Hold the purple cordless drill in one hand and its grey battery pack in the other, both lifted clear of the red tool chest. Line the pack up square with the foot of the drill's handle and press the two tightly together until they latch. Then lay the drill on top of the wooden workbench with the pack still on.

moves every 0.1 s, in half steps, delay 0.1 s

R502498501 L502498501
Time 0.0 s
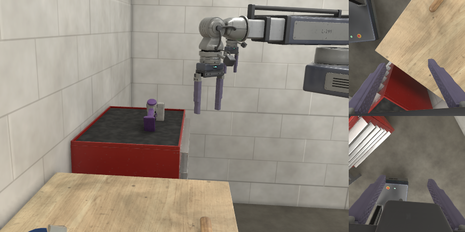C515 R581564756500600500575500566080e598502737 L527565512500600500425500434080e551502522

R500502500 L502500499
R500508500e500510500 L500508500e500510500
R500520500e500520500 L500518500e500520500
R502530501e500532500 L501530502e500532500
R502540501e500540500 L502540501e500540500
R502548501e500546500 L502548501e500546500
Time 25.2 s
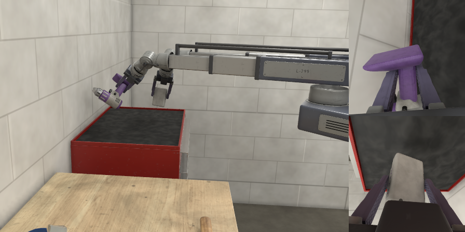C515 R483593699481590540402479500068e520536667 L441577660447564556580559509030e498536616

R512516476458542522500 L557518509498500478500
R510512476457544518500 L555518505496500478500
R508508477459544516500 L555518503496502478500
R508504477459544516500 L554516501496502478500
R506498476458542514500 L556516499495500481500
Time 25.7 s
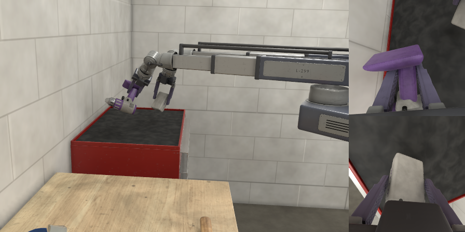C515 R485597693476596512416473547068e525536677 L454583662462573556591540509030e502536617

R504494476456542512500 L558516498492500479500
R504488478455542511500 L558514498492500479500
R502484479455544511500 L555514497494500479500
R502480479455542509500 L557512494492500479500
R503476481454540505500 L559512494492500479500
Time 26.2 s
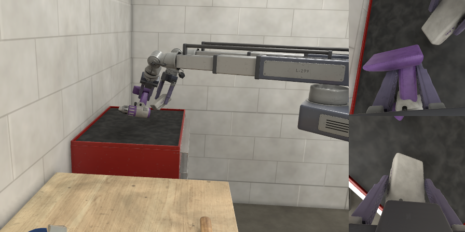C515 R485595687466593484445494583068e530536687 L468588662478582554597521509030e506536618

R501470481453540503500 L559510494492500479500
R500466484451542503500 L560510493492500477500
R500460484451538501500 L559508494490498478500
R501456483448536500500 L561506495490498478500
R504452484448536498500 L562504497492496477500
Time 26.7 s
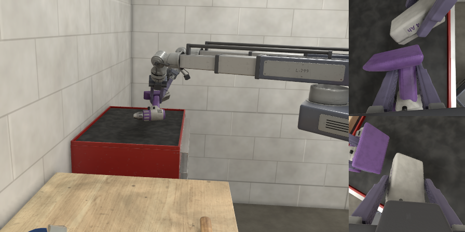C515 R484586682455580459477534591068e535536697 L483591661495587549600500509030e510536620

R505452482449532496500 L562500505493494477500
R509462479462518496500 L550494523497490482500
R512474476476508496500 L537490535502486485500
R510486483489502499500 L520490526
L508494508
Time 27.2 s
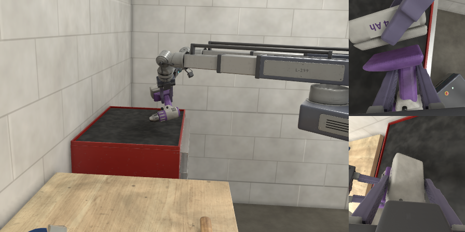C515 R485579677451568446493559580068e539536700 L494590666505586550597484518030e514536624

hold
R504496499499500502500
R506496498 L504496499498500499500
R507492496497496503500 L503494503501496496500
R508490492495494505500 L504490507503494495500
R509492493497494505500 L505490509503494497500
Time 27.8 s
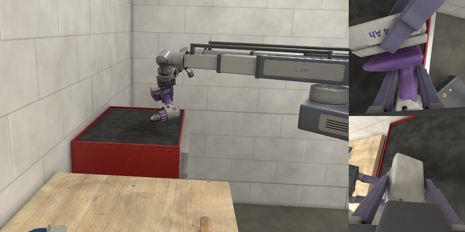C515 R485578676451567444491560579068e539536700 L494590667506585552596481519030e513536623

R507496496499496502500 L504492507
R506498498 L503494503
R506498498500498500500 L502496501
hold
L504496499
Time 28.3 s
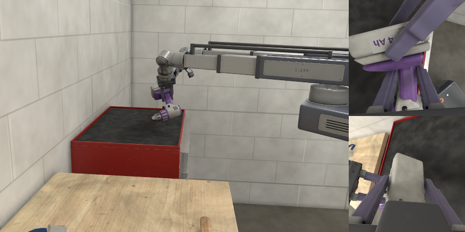C515 R486578676453567443489560579068e538536700 L494589669506584554596480520030e513536624

R505496496499500502500 L504496499498498501500
hold
hold
R503496497499498502500 L504494501
R503496497501498504500 L505494503
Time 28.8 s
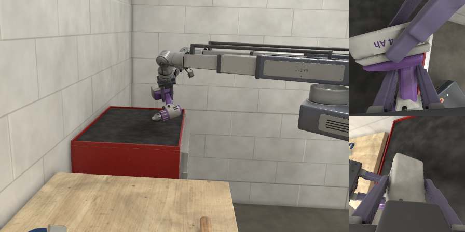C515 R486578676453567443488559580068e538536700 L494589669506584554596480521030e513536624

R501496498 L507494504498502499500
R501496498501502504500 L510494506
R498496499499504502500 L510494507500504500500
R498498499498506501500 L512492507500504500500
R496498499501506502500 L517492510499506498500
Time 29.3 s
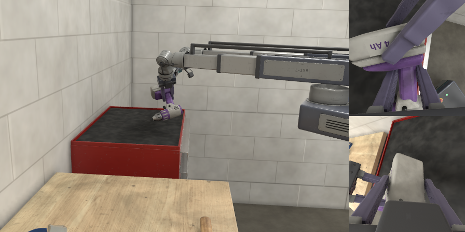C515 R485579676452568444489558581068e538536700 L495589670507584554596479520030e513536625

R491498498501506502500 L520490511502508499500
R487498497501508504500 L524488512504510501500
R484498496503510503500 L527490513502512501500
R482500497505510505500 L529490513502512499500
R482502495 L528492511501512502500
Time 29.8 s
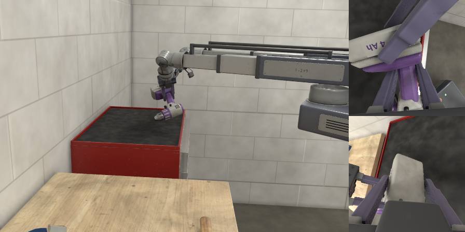C515 R485579677451568445493559580068e539536700 L496588671511583555596477516031e512536625

R504494499500500500500 L504492499498500501500
hold
hold
hold
hold
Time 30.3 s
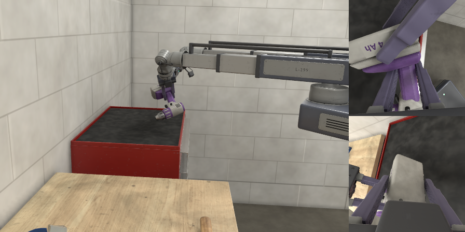C515 R485578677451568445493559580068e539535700 L496587671512582556596476516030e512535625

L501496498
R503494495499498504500 L500496494499496502500
R501490489500494506500 L497494490499494504500
R502490491498494507500 L497494488
R505492495 L498496492496496501500
hold
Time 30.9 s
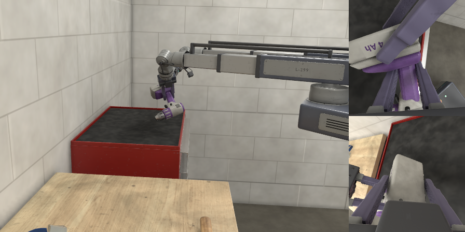C515 R484578676451567445489558580068e538535699 L495587670508582557596478518030e513535624

hold
R509492502496500501500 L503496497
R506494500496500501512 L504496499498500499500
hold
hold
hold
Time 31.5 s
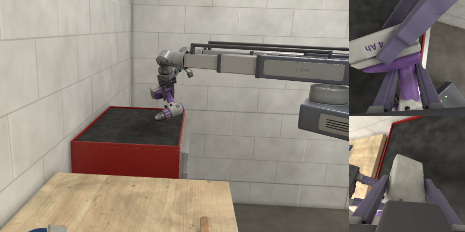C515 R484578676451567445489558580069e538536700 L495587670508582556596478518030e513536624

L503494497
hold
R506496500
R517496501
R529496500
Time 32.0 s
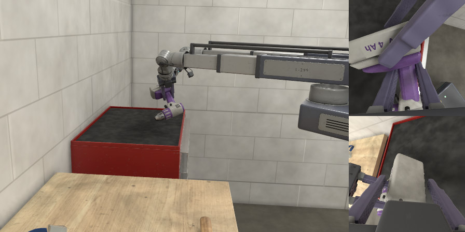C515 R486578676451567444489559580080e539535700 L495587670509582557596477519030e513535624

R544496500
R554496499
R558496500
R556498501
R549498503
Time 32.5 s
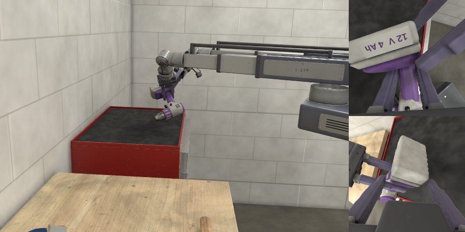C515 R498578676451567444489559580080e551535700 L495587670509582557596477519030e513535624

R538498502
R522498498
hold
R504498499
hold
R506498500 L503496495496500501500
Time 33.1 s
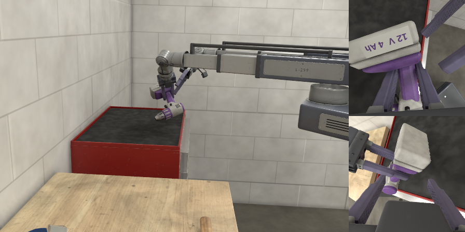C515 R503578677451567444489559580080e556535699 L495587670509582557596477519030e513535624

R515502500502502499500 L492500477494496502500
R525508501508502498500 L477502455492490500500
R534514503512502499500 L462506432489486499500
R543518505514504498500 L453506414487482497500
R545520506516504498500 L451508408485480498500
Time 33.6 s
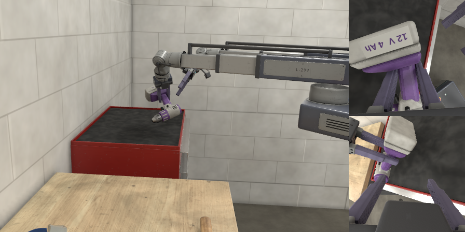C515 R509581677451572450492553585080e562535696 L487589658505585552593477529030e508535615

R548518507516504498500 L453506405485480498500
R548518507515504496500 L456508402485480498500
R548518509513504496500 L458508402485480498500
R548518507516502498500 L462506401487480497500
R548516509516502498500 L466506402486480496500
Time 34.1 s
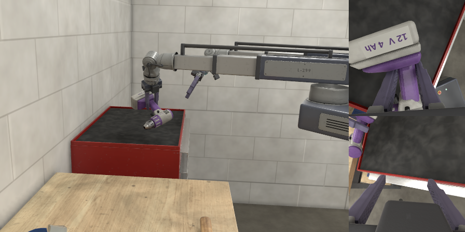C515 R520586680453580463497540592080e572535691 L475592632498590544585479548030e501535598

R548514509516502498500 L470504400484480496500
R549514511516504498500 L472504400485480498500
R548512509516504498500 L475504397485480498500
R548512509514502498500 L479504398486478496500
R549510511516502498500 L481502395486478494500
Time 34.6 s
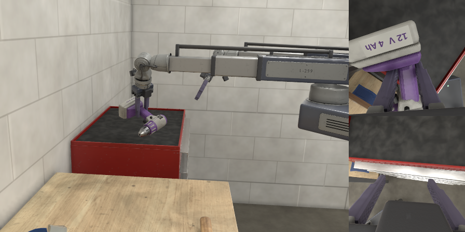C515 R532590682455586477500526597080e582535685 L467595606494594534574482565030e496535581

R549510513516502498500 L483502395486478494500
R549508511516502498500 L487502396486480496500
R549510511516502498500 L489502395486480496500
R549508511516502498500 L493500396486480496500
R549506511516502498500 L495500395486478494500
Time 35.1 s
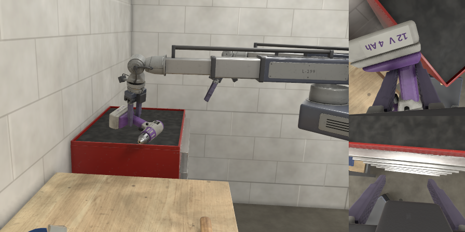C515 R544592685458590491503511599080e593535679 L462597578493597523559485580030e493535563

R549504513516502500500 L501500392486478494500
R549504513516502500500 L503498393486478494500
R549502513516500498500 L505498393488478495500
R549502511516500498500 L508496394488478493500
R549500511516502500500 L512496395488478493500
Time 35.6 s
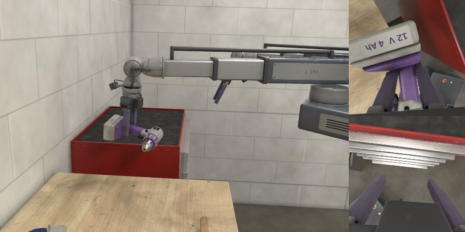C515 R556593688461592505503496600080e603535674 L462598550494599513541491591030e492535545

R549500511518502499500 L514496396486478494500
R549500513518500497500 L520496395486478494500
R547498512516500498500 L522494400488480493500
R541498511514500498500 L520494415490482493500
R531498508510500499500 L516494437492486494500
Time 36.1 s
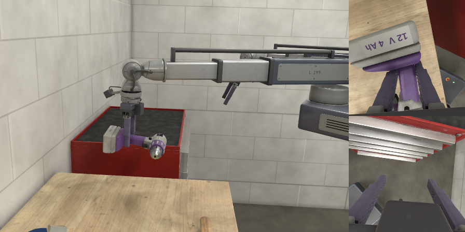C515 R568592691463591518504482598080e613535668 L466598524497600503522498597030e493535528

R516500506506500500500 L510494468
R507500504 L506492492
hold
hold
L504492499
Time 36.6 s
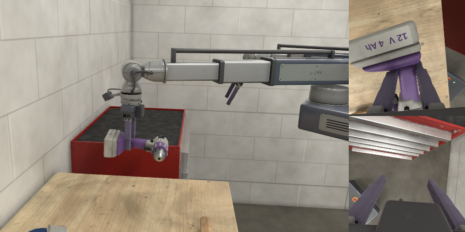C515 R570592692463591521504479598080e615535667 L467599520498600502519499598030e493535525

R502508499e501510498 L504500499497500497500e495510497
R502520499e501524498 L504512501e495524497
R502534501e499534498 L502526501499500496500e496534499
R502548501e496540501 L502540501e495540497
R502554501e495544504 L502546501e498544499
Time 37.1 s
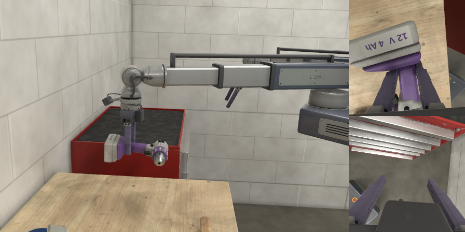C515 R570599692464591520503479598080e615542667 L467605519499600502519498598030e493542524

R502554501e496546501 L504548501e500546500
R504554501e498544501 L504546501e500544500
R504554501e498546501 L504548501e498546501
R502552501e498544501 L502546501e498544501
R502550501e498544501 L502546501e498544501
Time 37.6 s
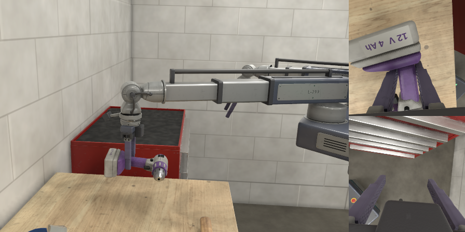C515 R570611692464591520503480598080e614554667 L467617519499600502519498598030e493554524

R502554501e498546501 L502548501e498546501
R502554501e498546501 L504548501e500546500
R502552501e498546501 L504546501e500546500
R502548501e501546498 L502542499e500546500
R502538501e507544496 L502532499e498544499
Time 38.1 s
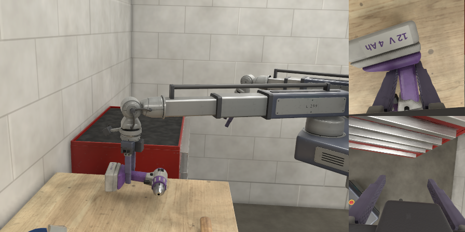C515 R570624692464591520503480598080e614567667 L467630519499600502519498598030e493567524

R502522501e505526496 L502516501e500526500
Re503512497 L504500501e500512500
Re501506498 Le500506500
Re501508498
Re501508498
Re501508498
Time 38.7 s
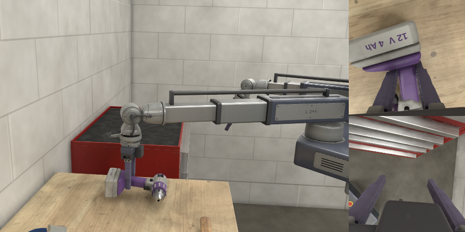C515 R570626692464591520504479598080e615569667 L467632519499600502519499598030e493569524

Re501508498
Re501508498
R502508499e501512498 L502500501e500512500
R502518501e501522498 L502510501e500522500
R502526501e501530498 L502518501e500530500
R502524501e501526498 L504516499e500526500
Re501516498 Le500516500
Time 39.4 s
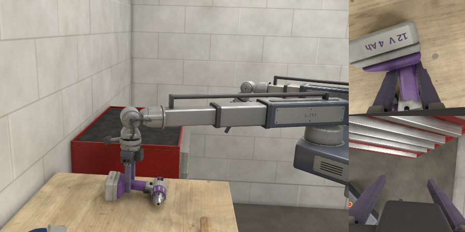C515 R570630692463591521504479598080e615573667 L467636519497600500519500598030e493573525

L505498503
hold
hold
hold
L503502503506498498540
L503502503506498498540
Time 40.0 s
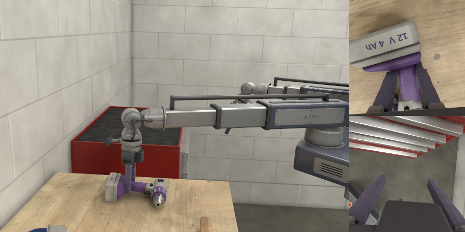C515 R570631692463591521504479598080e615574667 L467636519498600499520502598030e493574526

R500502500 L501502502506498498540
L500502500506498498540
L501498502504500499537
R502498501
L501496502
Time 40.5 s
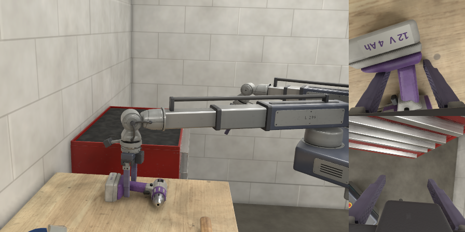C515 R570631692463591521504479598080e615574667 L467637519499600501519499598071e493574525

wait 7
L501498502
hold
hold
hold
R502494501 L502492501
R502484501e500486500 L502482501e500486500
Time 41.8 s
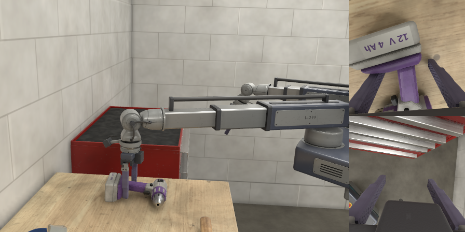C515 R570631692463591521504479598080e615574667 L467637519499600501519499598080e492574525

R502470501e500470500 L502468501e500470500
R501454502e502460499 L501452502e500460500
R501442502e505454496 L501440502e500454500
R502440501e507454496 L502438501e502454499
R502442501e505454496 L502438501e502454499
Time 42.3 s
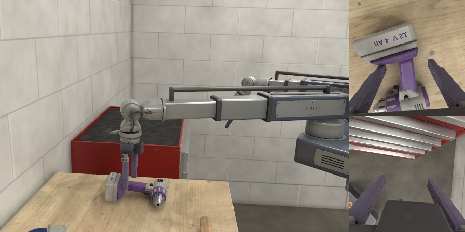C515 R570620692462590521504478598080e616564666 L467627520499600502519499598080e492564525

R502444501e502454499 L502440501e500454500
R502444501e502456499 L501438502e500456500
R502444501e502456499 L501438502e500456500
R501444502e502454499 L502438501e500454500
R500448500e498454501 L502442501e502454499
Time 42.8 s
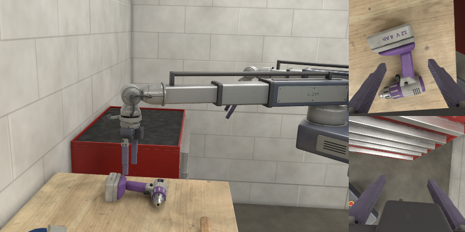C515 R570608692462590522504478598080e616551666 L467614520499600502519499598080e492551525

R502458499e493456504 L502454501e500456500
R502476501e495474504 L502470499e500474500
hold
L501498502
hold
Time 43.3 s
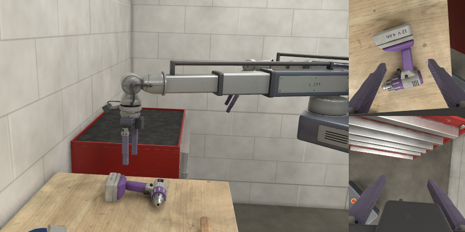C515 R570602692463591521504479598080e615545667 L467608519499600501519499598080e492545525

hold
hold
hold
hold
hold
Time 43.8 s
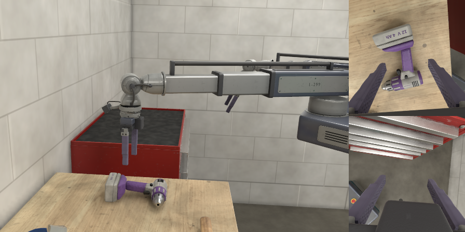C515 R570602692463591521504479598080e615546667 L467608520499600501519499598080e492546525

hold
hold
hold
hold
hold
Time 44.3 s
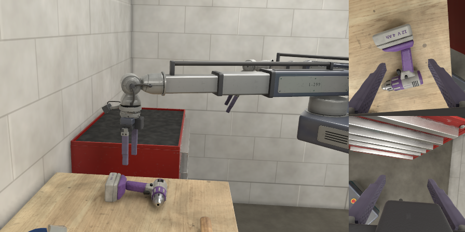C515 R570602692463591521504479598080e615546667 L467608520499600501519499598080e492546525

done
